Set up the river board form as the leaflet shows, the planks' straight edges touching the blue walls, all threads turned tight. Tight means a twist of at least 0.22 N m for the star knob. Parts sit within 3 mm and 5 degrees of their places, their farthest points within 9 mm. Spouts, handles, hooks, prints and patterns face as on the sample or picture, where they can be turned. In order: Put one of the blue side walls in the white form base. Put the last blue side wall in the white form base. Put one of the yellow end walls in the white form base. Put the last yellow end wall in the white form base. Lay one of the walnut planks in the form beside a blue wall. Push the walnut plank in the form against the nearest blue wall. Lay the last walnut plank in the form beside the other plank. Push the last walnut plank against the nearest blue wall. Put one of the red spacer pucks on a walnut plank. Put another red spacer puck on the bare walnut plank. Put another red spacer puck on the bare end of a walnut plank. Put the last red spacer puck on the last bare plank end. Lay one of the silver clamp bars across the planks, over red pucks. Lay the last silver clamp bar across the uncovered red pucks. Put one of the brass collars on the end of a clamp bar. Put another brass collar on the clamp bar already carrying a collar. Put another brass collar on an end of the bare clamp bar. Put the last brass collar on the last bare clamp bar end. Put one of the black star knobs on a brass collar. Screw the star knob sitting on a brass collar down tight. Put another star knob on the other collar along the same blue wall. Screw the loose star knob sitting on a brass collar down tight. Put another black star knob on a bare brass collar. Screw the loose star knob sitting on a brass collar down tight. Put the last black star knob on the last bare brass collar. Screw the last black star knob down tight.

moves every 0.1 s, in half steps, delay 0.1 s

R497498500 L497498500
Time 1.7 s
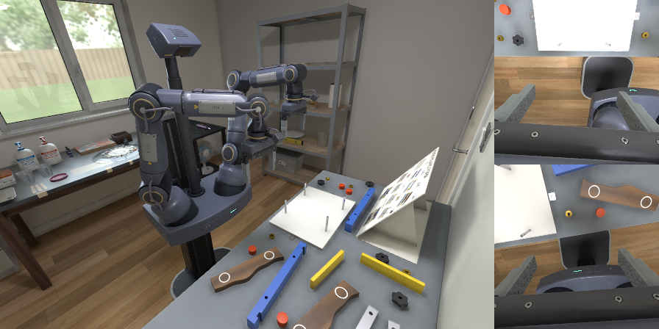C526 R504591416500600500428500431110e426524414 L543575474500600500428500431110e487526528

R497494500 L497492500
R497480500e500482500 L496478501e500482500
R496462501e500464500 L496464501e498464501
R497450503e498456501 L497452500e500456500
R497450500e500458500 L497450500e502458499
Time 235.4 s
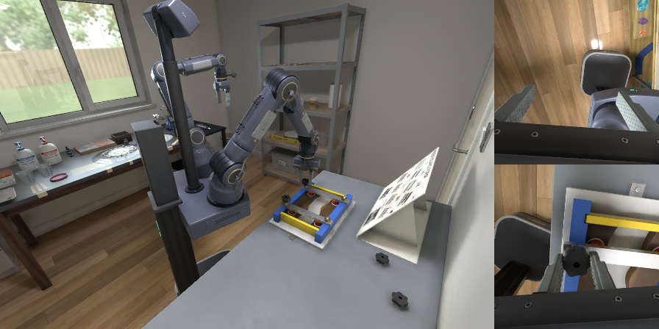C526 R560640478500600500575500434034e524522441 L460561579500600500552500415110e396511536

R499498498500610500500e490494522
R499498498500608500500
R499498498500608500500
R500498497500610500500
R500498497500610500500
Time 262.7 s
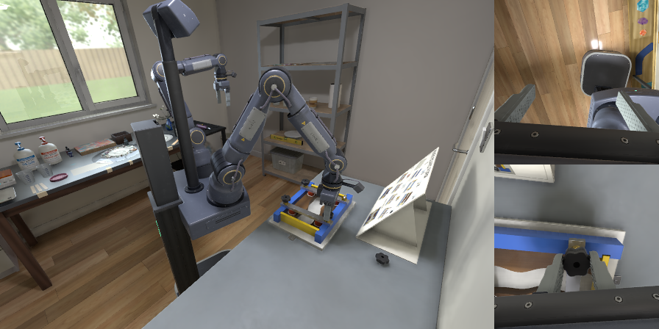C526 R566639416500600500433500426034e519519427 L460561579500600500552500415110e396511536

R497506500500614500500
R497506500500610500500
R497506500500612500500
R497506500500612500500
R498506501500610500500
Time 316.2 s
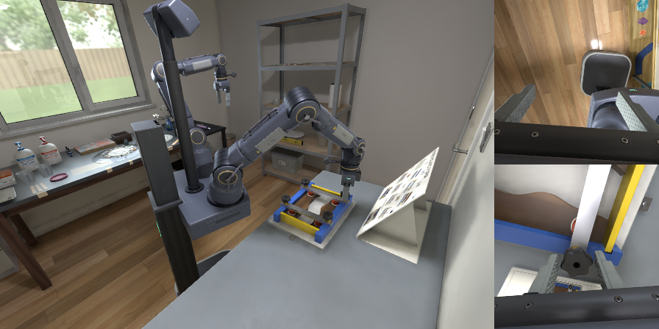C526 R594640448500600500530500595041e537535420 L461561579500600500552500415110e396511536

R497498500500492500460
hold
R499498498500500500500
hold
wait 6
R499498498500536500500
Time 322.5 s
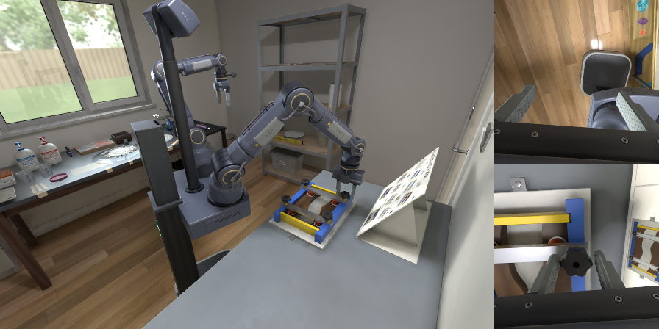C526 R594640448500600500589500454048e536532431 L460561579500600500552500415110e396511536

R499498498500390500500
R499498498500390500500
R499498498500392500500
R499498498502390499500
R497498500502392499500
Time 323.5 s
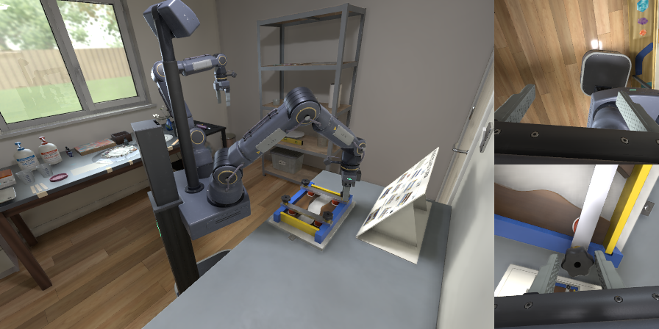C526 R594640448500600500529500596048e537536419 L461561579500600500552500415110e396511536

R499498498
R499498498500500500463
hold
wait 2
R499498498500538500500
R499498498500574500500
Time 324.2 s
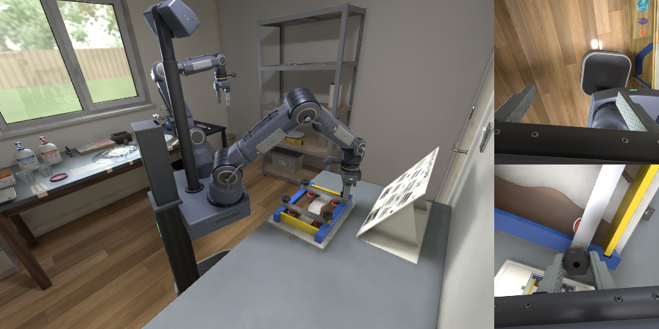C526 R595640448499600500530500595034e537535420 L460561579500600500552500415110e396511536

R499498498500594500500
R499498498500606500500
R499500498500610500500
R499500498500610500500
R499500498500610500500
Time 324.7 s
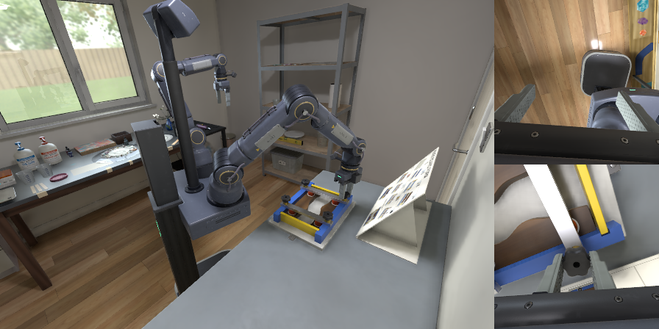C526 R594640448499600500595500532034e537533426 L460561579500600500552500415110e396511536

R499500498500610500500
R499500498500610500500
R499500498500608500500
R499500498500610500500
R499500498500610500500e498496541
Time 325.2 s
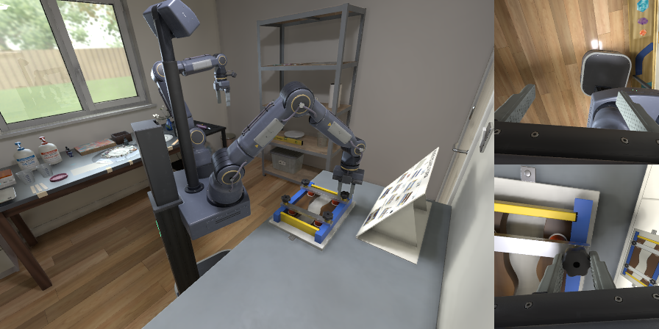C526 R594640448500600501575501434034e535531434 L460561579500600500552500415110e396511536

R499500498500608500500
R500500497498608501500
R500500497500612500500
R500500497500610500500
R500500497500610500500
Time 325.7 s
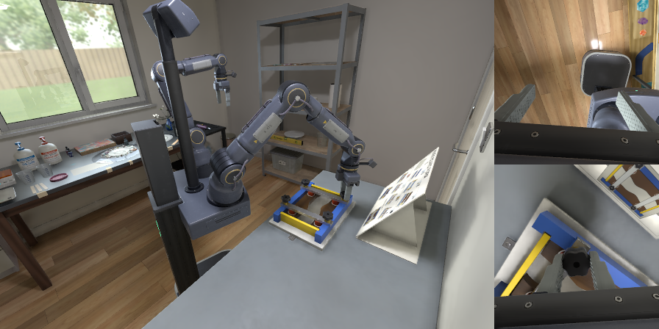C526 R594640448500600500481500402034e534531444 L460561579500600500552500415110e396511536

R500500497500610500500
R500500497500612500500
R500500497500612500500
R500500497500610500500
R499500496500610500500
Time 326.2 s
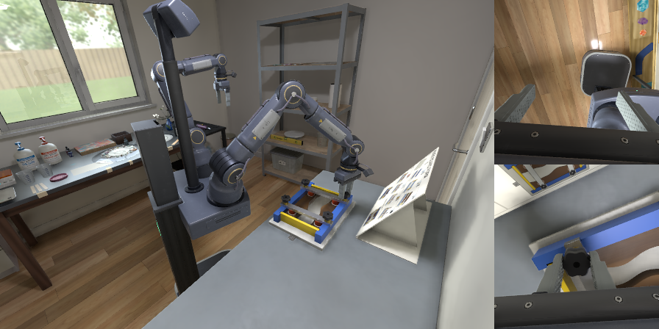C526 R594640448500600500405500467034e533532455 L460561579500600500552500415110e395511536

R499500496500608500500
R499500496500606500500
R499500496500598500500
R499500496500584500514
R497500497500550500500
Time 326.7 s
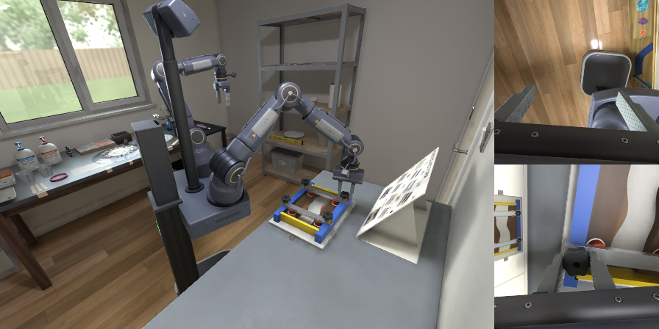C526 R595640448500600500420500560034e533536464 L460561579500600500552500415110e395511536

hold
R499500498500502500500
hold
hold
R497498500
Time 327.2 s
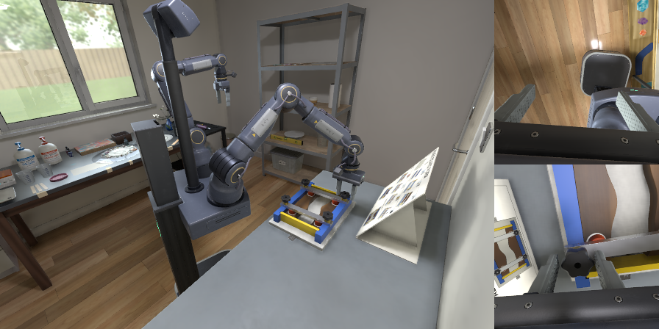C526 R595640448500600499430500571048e533537465 L460561579500600500552500415110e395511536

hold
hold
R499498498500468500500
R499500498500432500500
R499500498500408500500
R497498500501396502500
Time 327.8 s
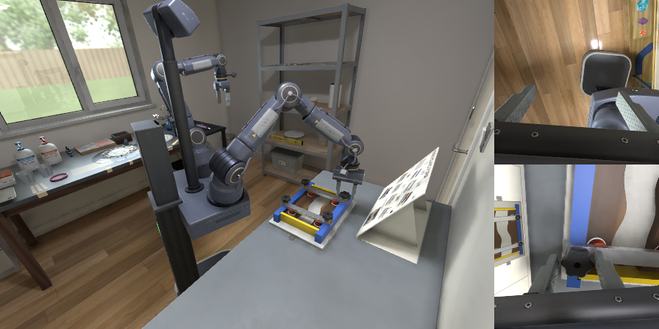C526 R594641448500600499406500534048e533534461 L460561579500600500552500415110e395511536

R499498498500394500500
R499498498502392499500e503492466
R497498500500392500500
R499498498500390500500
R499498498500392500500
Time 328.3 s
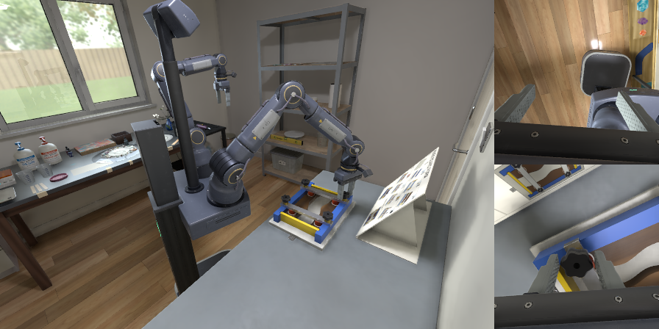C526 R595640448500600500422500437048e534532450 L460561579500600500552500415110e396511536

R499500498500390500500
R497500500500390500500
R497498500500392500500
R499498498500390500500
R499498498500392500500
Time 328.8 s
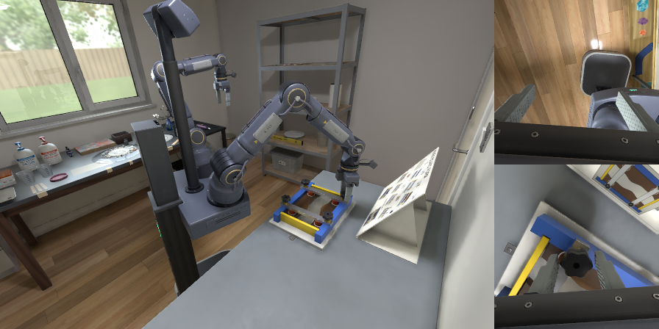C526 R594640448500600500516500401048e535531440 L460561579500600500552500415110e396511536

R499498498500392500500
R497498500500390500500
R497500500500392500500
R497500500500390500500
R499498498500390500500
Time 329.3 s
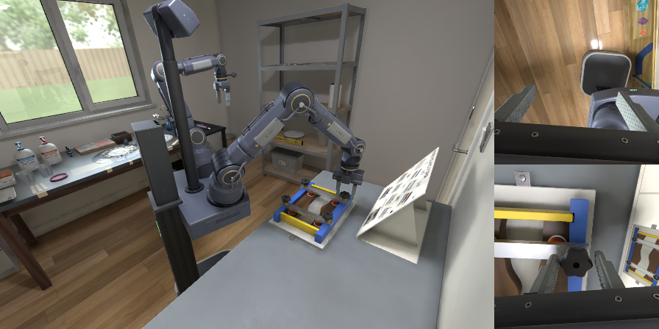C526 R594641448500600500593500463048e536532431 L460561579500600500552500415110e396511536

R499498498500390500500
R499498498500390500500
R499498498500390500500
R497498500500390500500
R498498501500390500500
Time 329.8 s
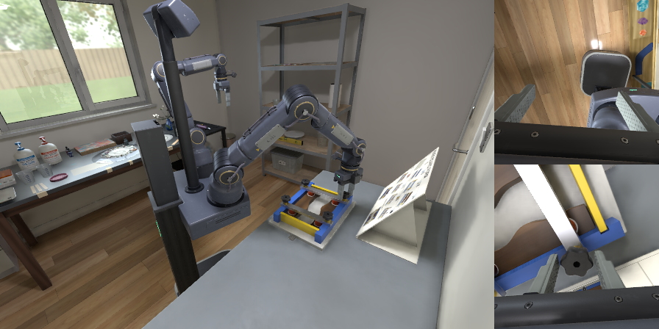C526 R594640448499600500578501562048e537534423 L460561579500600500552500415110e396511536

R498498501502404499500
R499498498502422499460
R499498498500448500460
R497500500500476500460
R497500500500490500500
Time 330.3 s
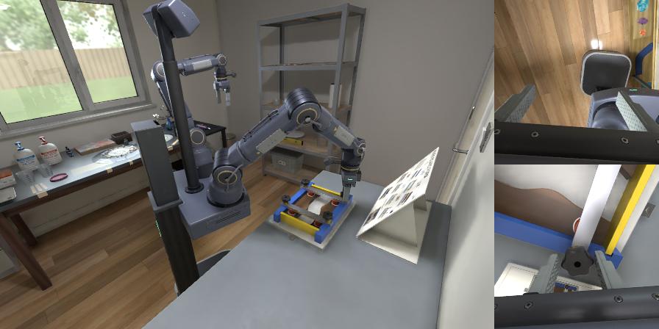C526 R594640448500600500528500596039e538536419 L461561579500600500552500415110e396511536

R497498500500498500460
hold
hold
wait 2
R499498498500542500500
R497498497500584500500
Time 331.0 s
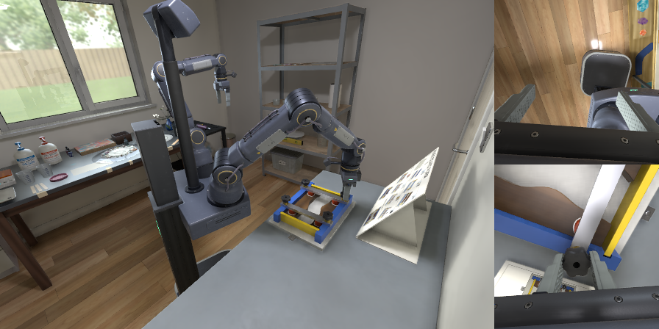C526 R595641448500600500539500592034e538536420 L460561579500600500552500415110e395511536

R499498498500602500500
R499498498500608500500e497488534
R499498498500610500500
R499498498500610500500
R499498498500608500500
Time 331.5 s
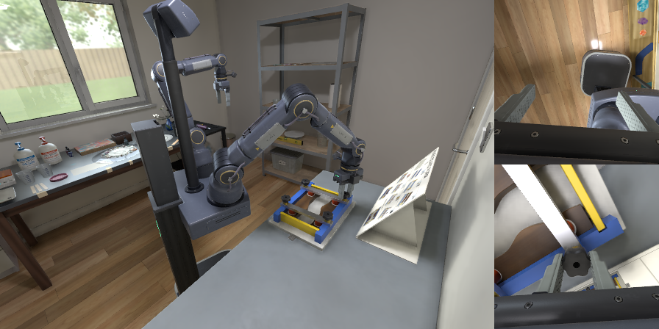C526 R594641448500600500599500516034e537533427 L460561579500600500552500415110e396511536

R499498498500610500500
R499498498500612500500
R499498498500610500500
R499498498500610500500
R499498498500612500500
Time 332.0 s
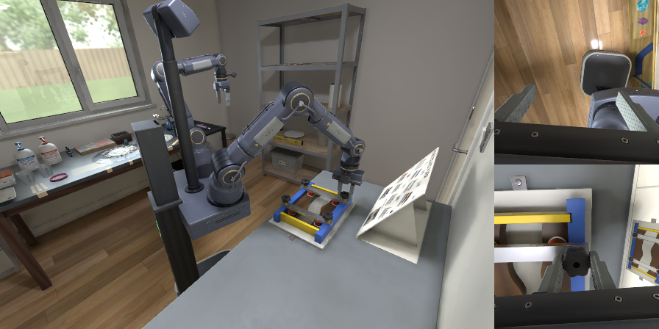C526 R594641448500600500564500423034e535531435 L460561579500600500552500415110e396511536

R500498500500610500500
R502498499500610500500
R500498497500608500500
R500498497500610500500
R500498497500610500500
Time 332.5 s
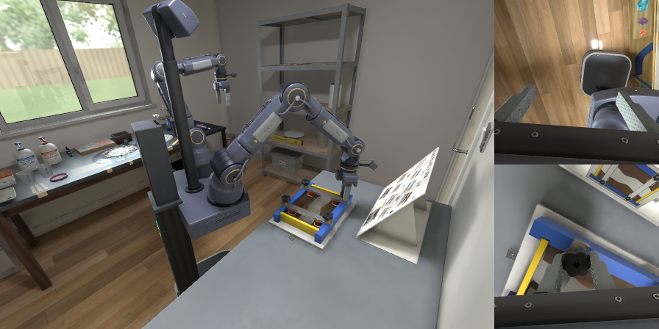C526 R594641448500600500465500406034e535531445 L460561579500600500552500415110e396511536

R500498497500608500500
R500498497500610500500
R500498497500612500500
R500498497500612500500e497512547
R499498496500610500500
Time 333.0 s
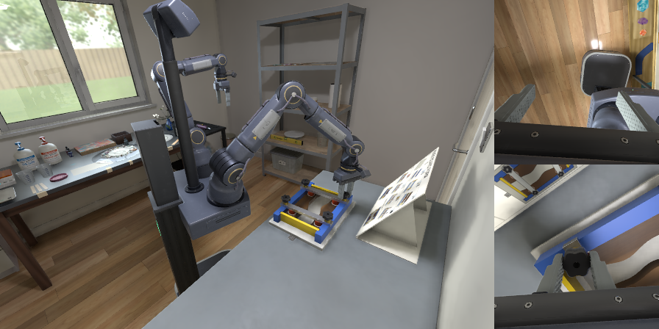C526 R594641448500600500402500482034e534533455 L460561579500600500552500415110e395511536

R499498496500606500500
R499498496500598500500
R499498496500570500500
R499498496500542500500
R499498496500522500500
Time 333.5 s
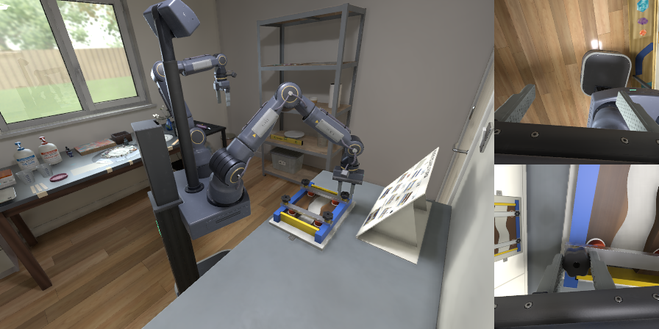C526 R594641448500600500415500552034e533536463 L460561579500600500552500415110e395511536

hold
hold
R499498496500502500516
hold
hold
hold
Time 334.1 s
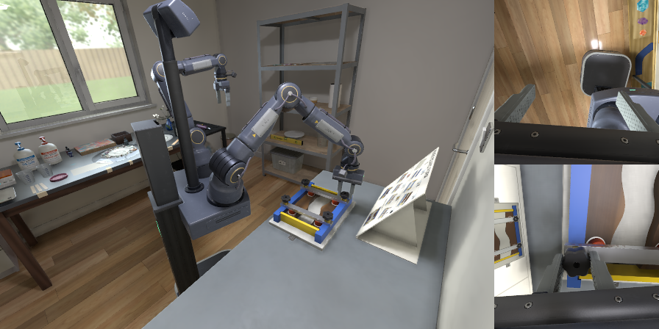C526 R595641448500600500416500555037e533536463 L460561579500600500552500415110e395511536

hold
hold
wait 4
R496500501
hold
hold
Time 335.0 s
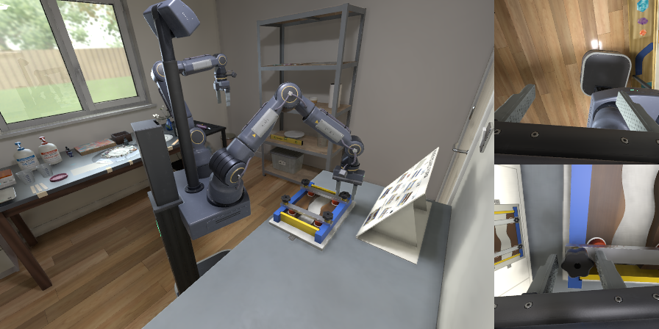C526 R594641448500600500417500555050e533536463 L460561579500600500552500415110e395511536

hold
R499484498
R497466500
R494438505500498500500
R488414510500496500540
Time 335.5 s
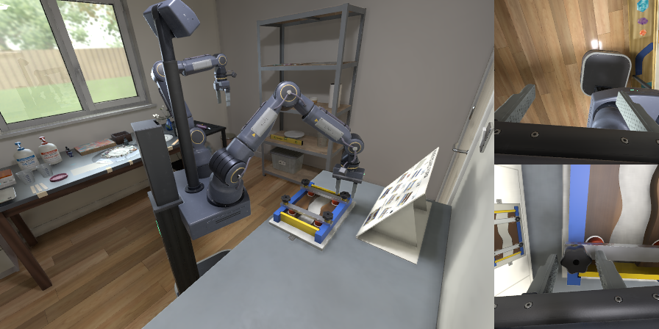C526 R594636448500600500416500555050e530532463 L461561579500600500552500415110e395511536

R477408519500492500540
R465418530500490500540
R451444544500484500540
R438464560500478500540
R424476572498474501500
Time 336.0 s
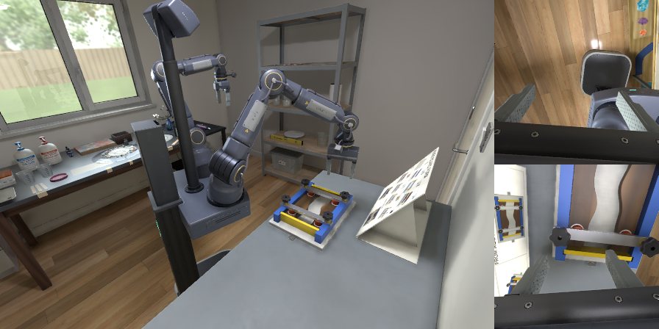C526 R585616457500600500411500545091e514520462 L460561579500600500552500415110e396511536

R417480578498472501500
R414482581500470500500
R413484583500470500500e431478508
R416486581501470502500e437484509
R417486578501470502500e443488504
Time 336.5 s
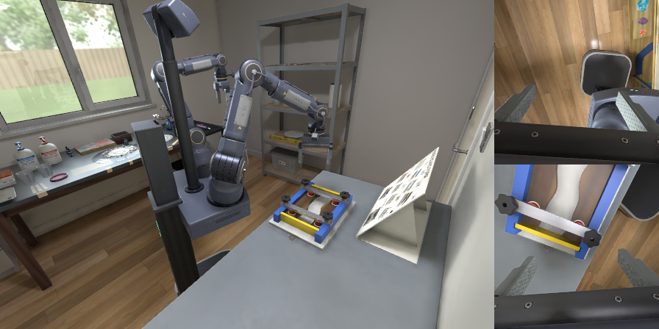C526 R563611479501600500402501520109e495513464 L460561579500600500552500415110e396511536

R423486573500474500500e450490500
R434488561500478500500e462494501
R452492543501484502500
R471496524501490502500
R488498510
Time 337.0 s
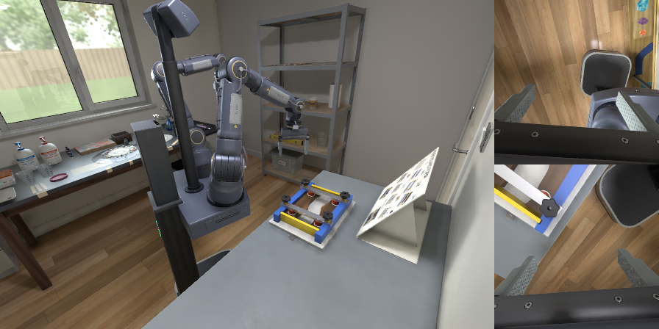C526 R546608495500600500400500499109e485511464 L460561579500600500552500415110e396511536

R496498501
hold
hold
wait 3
R500500494
hold
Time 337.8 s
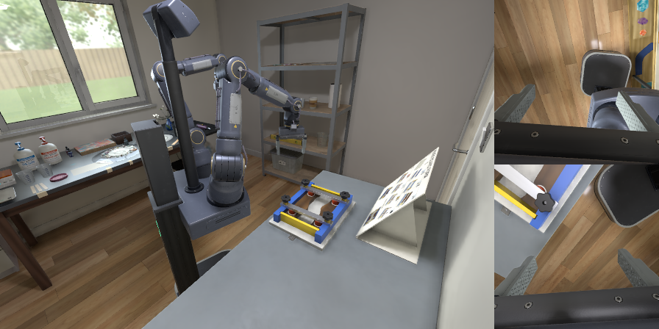C526 R545608496500600500400500498109e485511464 L460561579500600500552500415110e396511536

R500498497
R499498498
hold
hold
hold
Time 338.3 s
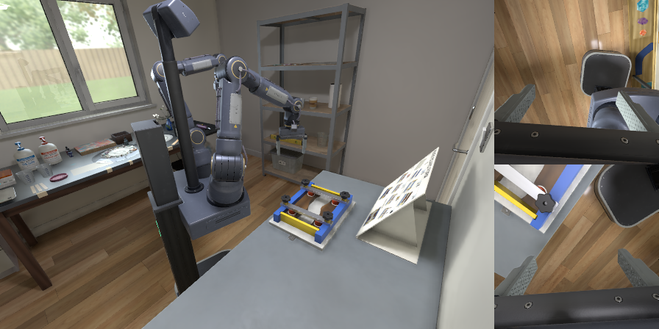C526 R545608496500600500400500498109e485511464 L460561579500600500552500415110e396511536

hold
hold
hold
hold
hold
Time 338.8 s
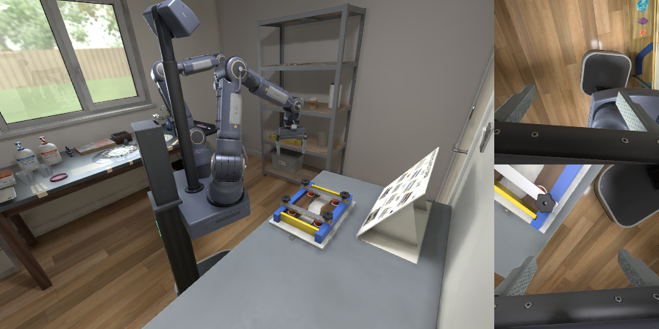C526 R545608496500600500400500498109e485511464 L460561579500600500552500415110e396511536

done
